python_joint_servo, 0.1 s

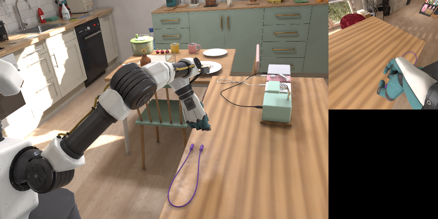R joints -13 138 71 -69 86 -16, 508 -553 915, 36 -35 -87, -91 -34 -24, 10, tips 17 29 106, 18 65 107, 7 44 74, -10 40 66, -21 39 60. Torso joints 122. Base. Camera -361 -703 1468, 83 30 -47, 29 -95 -10
arm.servo_j([-0.221, 2.417, 1.232, -1.197, 1.497, -0.280])
arm.gripper.move(0.010)
arm.move_thumb(0.017, 0.029, 0.106)
arm.move_index(0.018, 0.065, 0.107)
arm.move_middle(0.007, 0.044, 0.074)
arm.move_ring(-0.010, 0.040, 0.066)
arm.move_little(-0.021, 0.039, 0.060)
torso.move(0.122)
base.move(0.000, 0.000, 0.000)

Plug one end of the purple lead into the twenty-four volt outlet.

arm.servo_j([-0.202, 2.409, 1.278, -1.233, 1.474, -0.321])
arm.gripper.move(0.011)
arm.move_thumb(0.018, 0.028, 0.106)
arm.move_middle(0.007, 0.044, 0.075)
arm.move_ring(-0.010, 0.040, 0.065)
